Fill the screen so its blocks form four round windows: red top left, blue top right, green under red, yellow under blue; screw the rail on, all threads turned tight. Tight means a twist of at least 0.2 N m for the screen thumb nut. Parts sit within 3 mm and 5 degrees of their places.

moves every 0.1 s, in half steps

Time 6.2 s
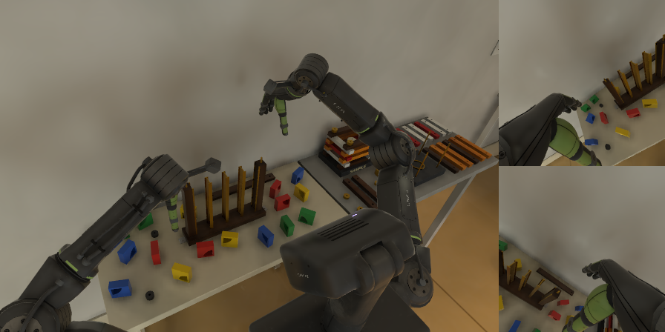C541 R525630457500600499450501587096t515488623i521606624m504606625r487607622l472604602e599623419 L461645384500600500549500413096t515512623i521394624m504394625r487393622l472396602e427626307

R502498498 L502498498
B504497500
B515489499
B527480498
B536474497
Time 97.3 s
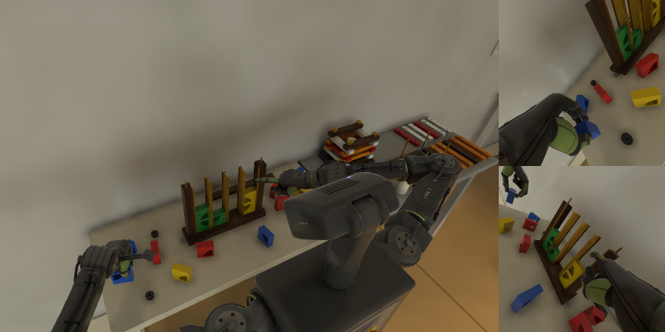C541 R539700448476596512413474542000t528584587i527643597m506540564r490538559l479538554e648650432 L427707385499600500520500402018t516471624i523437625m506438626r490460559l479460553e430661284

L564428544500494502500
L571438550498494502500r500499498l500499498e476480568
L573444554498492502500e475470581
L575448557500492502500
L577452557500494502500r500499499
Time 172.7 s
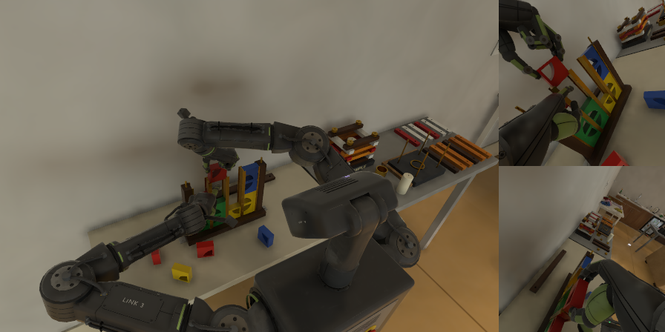C541 R485667446488598517587503549050t515514624i524579625m506579625r490543556l478542551e546622419 L481699425503597526490526404000t527417587i527357597m505460564r490463559l479462554e424650334

R498502496505500493500
hold
hold
hold
R502498498
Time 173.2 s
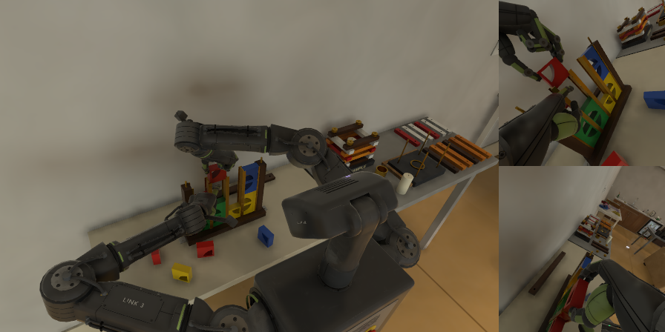C541 R485668446489598518587500549050t515514624i524579625m506579625r490543556l478542551e544622417 L481699425503597526490526404000t527417587i527357597m505460564r490463559l479462554e424650334

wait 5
L504498500
hold
hold
hold
R504510500
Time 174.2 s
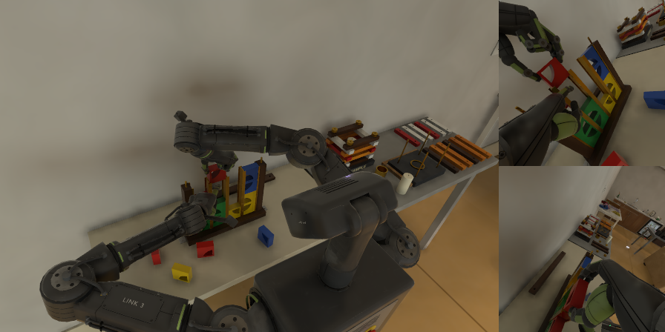C541 R485668446489598518587500549050t515514624i524579625m506579625r490543556l478542551e544622417 L481699425503597526490526404000t527417587i527357597m505460564r490463559l479462554e424650334

R504522500
R504524500e493520515
R502520498
R504512498
Li500498498
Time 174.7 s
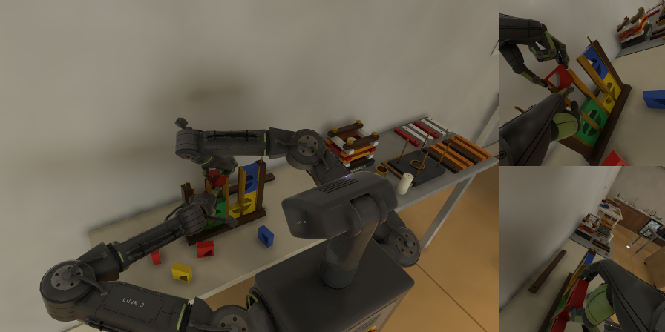C541 R485673446489598519587500549050t515514624i524579625m506579625r490543556l478542551e544625419 L482699425503597526490526404000t527417587i527358599m505460564r490463559l479462554e424650334

Li500496496
R502500500 Li499495494
Li499497495
R502500500500500498500t501519497i499491499m500491498 Li498497495
Rt500507500i500497500m500497500
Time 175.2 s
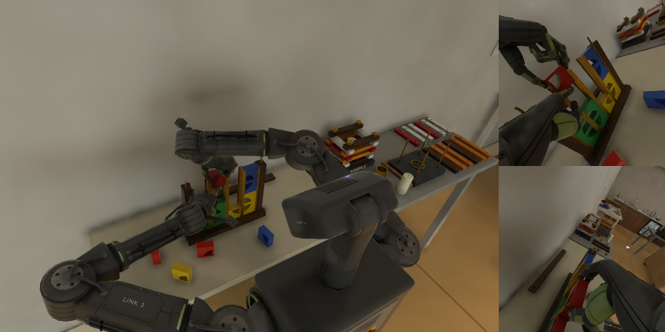C541 R485673446490598518587500549051t515514624i524580625m506579625r490543556l478542551e543625419 L482699425503597526490526404000t527417587i527357598m505460564r490463559l479462554e424650334

R504498500t500499500i500501500m500501500
Rt500497500i500503500m500503500 Li498496495
Rt500496500i500505500m500505500
Rt500491500i500510500m500510500r500500503l500499504
Rt500493500i500507500m500507500r500499504l500499503 L502498500500500500500i500497495
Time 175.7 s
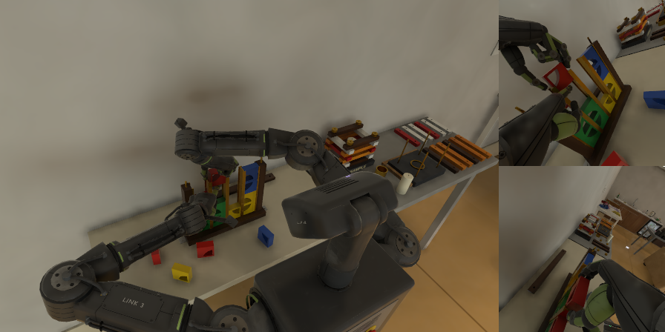C541 R485673446490598518587500549066t515506625i524588626m506588626r490542558l478541553e543626419 L481699425503597526490526404000t527417587i525354593m505460564r490463559l479462554e424650334

Rt500496500i500503500r500498507l501498506 Li502497496
Rr500499504l500499503 Li504497496
Rr499501503l500500503 Li504497496
R504496498r500500502l500500502 L502500500i503497495
R504488498r500500502 L502516500i501499498
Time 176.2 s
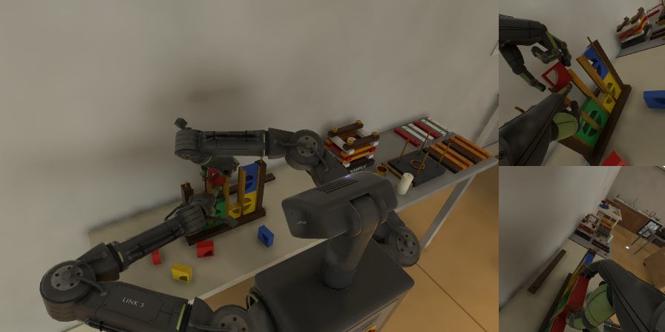C541 R485673446490598518587499549070t515504625i524589626m506589626r490541564l478540558e543625419 L481699425503597526490526404000t527417587i530351590m505460564r490463559l479462554e424650334

R504480500 L504534498i499499498
R502484500r500499501l501500501 L504548498i497500500
Rr500499501 L504552498i497499498
Rr500499501 L502546498i498499498
Rl500499501 L502534496i500499498
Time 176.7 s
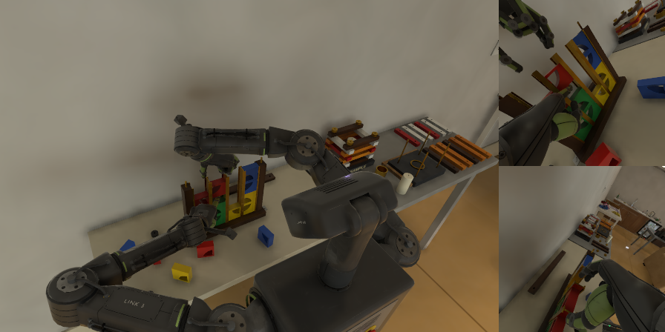C541 R485671446490598518587499549070t515504625i524589626m506589626r490540565l479540559e543625419 L481712425503597526490526404000t527417587i526354594m505460564r490463559l479462554e424658335

L505518486i501498497
L506506473i502497495
R504498498 L505498469
L507496467e498496478
L509490471496498500500i500497495
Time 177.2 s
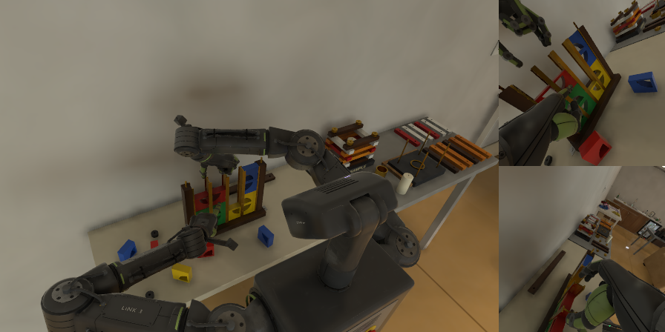C541 R485671446490598518587499549070t515504625i524589626m506589626r490540566l479539560e543625419 L482714417503597526490526404000t527417587i528353593m505460564r490463559l479462554e423660331

L510482475492494501500i500498497
L509478483488488501500i500499499
L505476488482482500500
L504470482476478500500i499500500
L508464473476478500500i499501501
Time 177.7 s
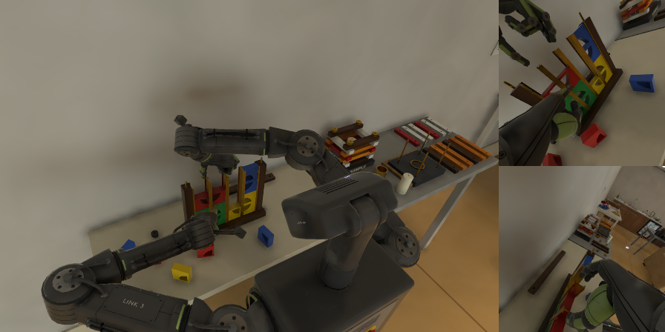C541 R485671446490598518587499549070t515504625i524589626m506589626r490540566l479539560e543625419 L483708412500599510505510401000t527417587i527353593m505460564r490463559l479462554e424653334

L507462471482478500500i500502502
L504468474486480499500i500502503
L502488482490488501500i500503503
L503510492494494501500
L502514498
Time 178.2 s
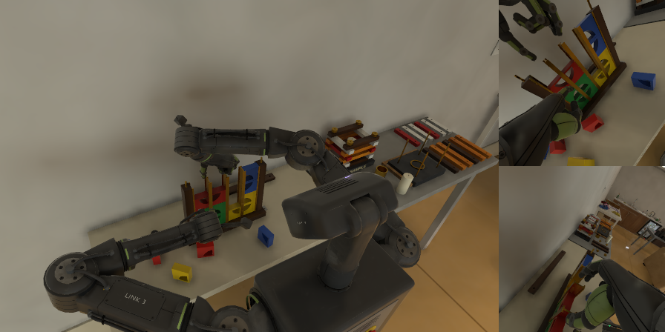C541 R485671446490598518587499549070t515504625i524589626m506589626r490540566l479539560e543625418 L484705406500600500518500402000t527417587i527357597m505460564r490463559l479462554e425647337

L502506500500498500500
hold
hold
hold
Lt496515518i499516515m500503516r500497508l500499506
L500500502t489559538i497557529m500484552
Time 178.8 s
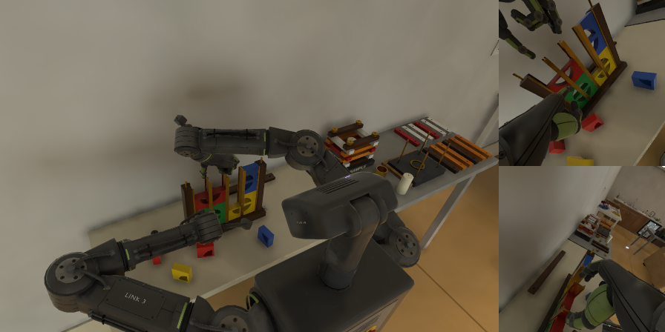C541 R485671446490598518587499549070t515504625i524589626m506589626r490540566l479539560e543625418 L484705406500600501519501402000t526419590i527360600m505461567r490462560l479462555e425648338

L495508510t489561534m501466558
L488520521i498539512e503506508
L481530536i499517502m501477514
L476538546i500512500
L481538536t499504501i500511500
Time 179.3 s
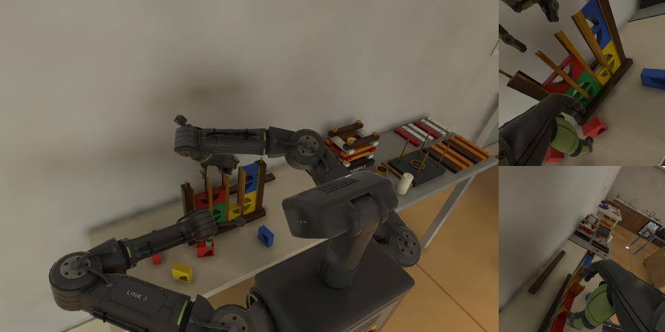C541 R485671446490598518587499549070t515504625i524589626m506589626r490540566l479539560e543625419 L479712414500600500518500402041t516479624i524419626m506427625r490460566l478461560e425651340

L492530519500500500500t500508500i500500499m500501500
L499514506t500494498i499505499m500505498r500500498l501500498
Lt500495499m500502499r500500499l501500499
Lt501486498i500509499m500504499r500500498l500500498
Lt500502501i501501500m500497501r500500501l500500501
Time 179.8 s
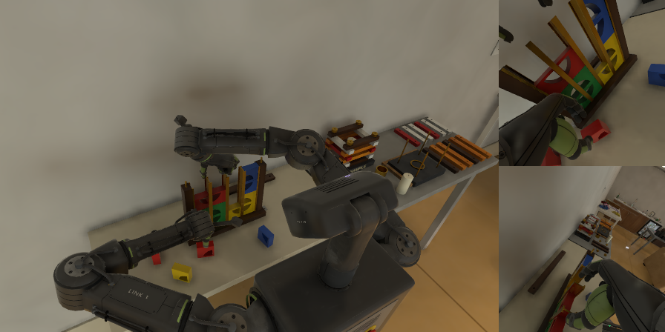C541 R485671446490598518587499549070t515504625i524589626m506589626r490540566l479539560e543624419 L478716417500600500518500402032t515476623i523428625m506430624r490460565l479461559e425654341

L502500500i501499501
L500512502t499506501m500496501
L500524502500498502500
L500528502
L502528502
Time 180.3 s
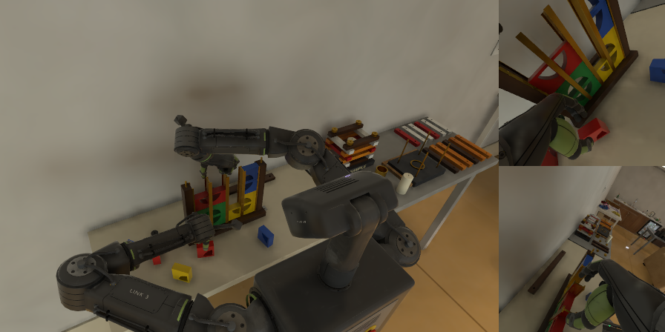C541 R485671446490598518587500549070t515504625i524589626m506589626r490540566l479539560e543625419 L477721417500600500519500402037t515479624i524427626m506427625r490460566l479461560e426656343

L502528500
L502522498e500508502
L502512498
hold
hold
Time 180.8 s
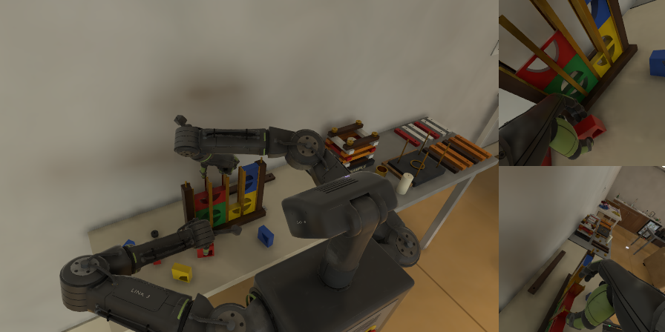C541 R485671446490598518587500549070t515504625i524589626m506589626r490540566l479539560e543625419 L477726417500600500519500402037t515479624i524427626m506427625r490460566l479461560e426659343

hold
Lt500488500i500513500m500512500
hold
Lt500489500i500509500m500511500
Lt501493498i499504498m500502498r500500499l500500499
Lt502482494i498508497m500506496r500500497l500500497
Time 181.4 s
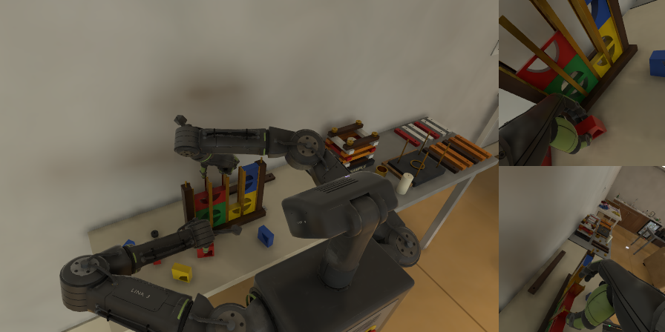C541 R485671446490598518587500549070t515504625i524589626m506589626r490540566l479539560e543625419 L477726417500600500519500402021t515472625i524436626m506436626r490460566l479461560e426659343

Lt503473489i498512495m499510494l501500497
R508496499500498500500 L502490500i498513495m499511495r500500497
R514492501498492500500 L502472500t503474490i498516495m499514495r500500497l501499497
R530480503498482500500 L504452500
R555464505498472500500 L504438500r500500497
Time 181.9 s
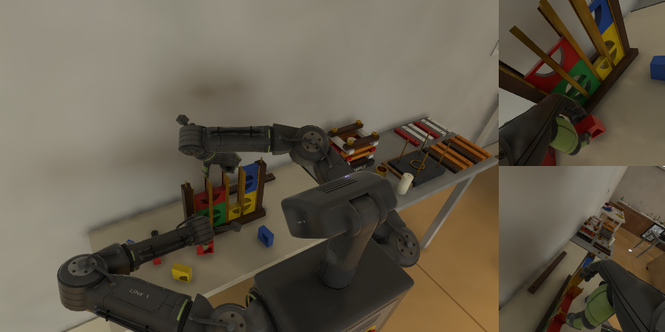C541 R488669446489598517583500555070t515504625i524589626m506589626r490540566l479539560e548622421 L477721417500600500519500402018t515470624i524437626m506436625r490460561l479460555e426656343

R573454507498468500500 L504420500500498500500i497515495r500500497l500500498
R581452507498466498500e600438519 L506404497500494498500e503448488
R583454507498464496500e605434505 L505394493500490496500r500499497l500499498e505442486
R583454507496464496500e607452506 L505392491501486494500e507448483
R579460509496466498500e606464500 L504392498503482492500e507454489
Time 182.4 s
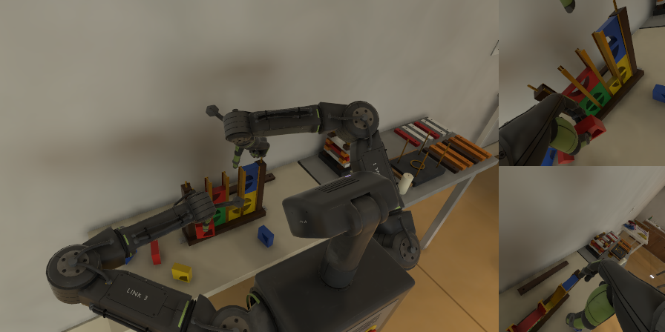C541 R509657448486598510561500579070t515504625i524589626m506589626r490540566l479539560e577607427 L478695416503600501526500404018t515470624i524437626m506436625r490459557l479459552e427643339

R575466509498466498500e602474501 L503394506505480491500r500499499l500499499e511454493
R573472507498464496500e597492507 L500398520505482493500e514454505
R569478508498464496500e591506512 L493404539504486496500e520460518
R563488508500466496500 L487410553502488496500r499499499e523464528
R555496507500466496500 L479414562502488496500
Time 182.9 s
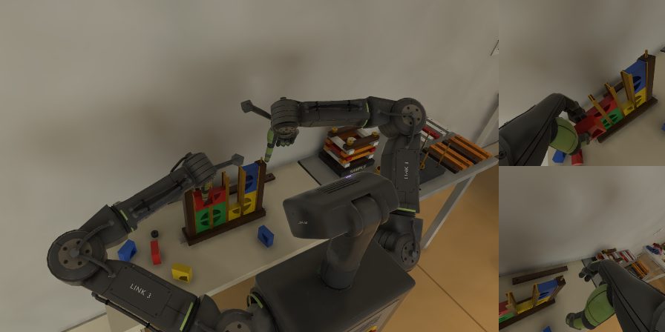C541 R528651451486599503531501595070t515504625i524589626m506589626r490540566l479539560e604605429 L477668424509599506541502409018t515470624i524437626m506436625r490458556l478458551e431631341

R549502504500466496500 L477428560500490498500
R543508504500464496500 L481450556500492498500
R540516502499464494500 L484476544500494498500
R536522501500466496500 L490506525500496498500
R532524499500466496500 L497518508
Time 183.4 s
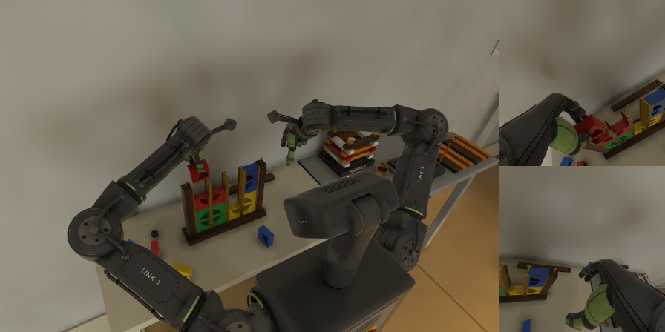C541 R540654452490599498497501600070t515504625i524589626m506589626r490540566l479539560e622614432 L472658438511599505547499412018t515470624i524437626m506436625r490458556l478458551e436628350

R532524497502466496500 L498512500502498500500
R532526495502466496500
R532524495502464496500
R534522493502464496500
R535520491502466496500
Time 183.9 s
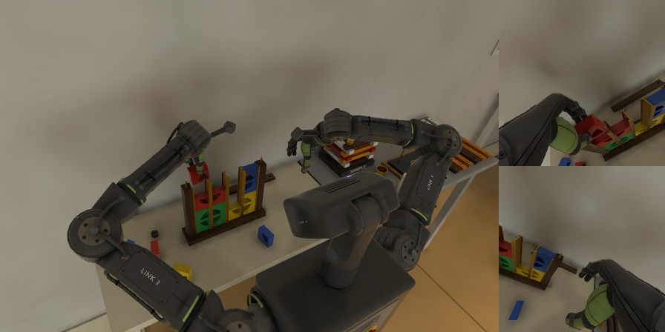C541 R549662451494600497464501593070t515504625i524589626m506589626r490540566l479539560e637626432 L472660438511599506548500412018t515470624i524437626m506436625r490458556l478458551e436629350

R535518491504466496500
R537514491504464498500 L500498498
R537512491502464498500 Lt502474490r500499500
R535510493502466498500
R532508497504466496500
